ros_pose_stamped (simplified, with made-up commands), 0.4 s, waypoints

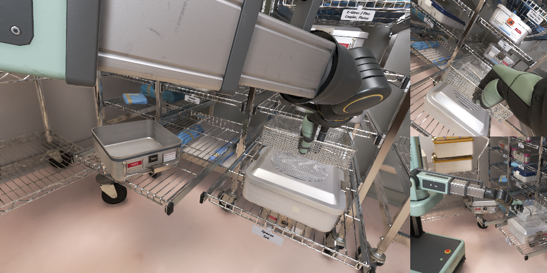R 704 206 208, 14 18 -97, 62 76 23, 0, tips 16 39 124, 22 51 126, 6 50 124, -12 49 122. Camera 327 -160 414, 31 86 -41, 95 -29 10
pose: {position: {x: 0.7044, y: 0.2062, z: 0.2075}, orientation: {x: 0.333, y: 0.936, z: 0.107, w: 0.038}}
gripper: {position: 0.0000}
thumb: {thumb_x: 0.0162, thumb_y: 0.0386, thumb_z: 0.1240}
index: {index_x: 0.0215, index_y: 0.0509, index_z: 0.1258}
middle: {middle_x: 0.0063, middle_y: 0.0500, middle_z: 0.1244}
ring: {ring_x: -0.0121, ring_y: 0.0486, ring_z: 0.1221}

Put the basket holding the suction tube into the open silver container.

pose: {position: {x: 0.7051, y: 0.2059, z: 0.2123}, orientation: {x: 0.332, y: 0.935, z: 0.115, w: 0.041}}
thumb: {thumb_x: 0.0203, thumb_y: 0.0744, thumb_z: 0.1044}
index: {index_x: 0.0183, index_y: 0.0273, index_z: 0.1142}
middle: {middle_x: 0.0047, middle_y: 0.0418, middle_z: 0.1191}
ring: {ring_x: -0.0109, ring_y: 0.0419, ring_z: 0.1189}
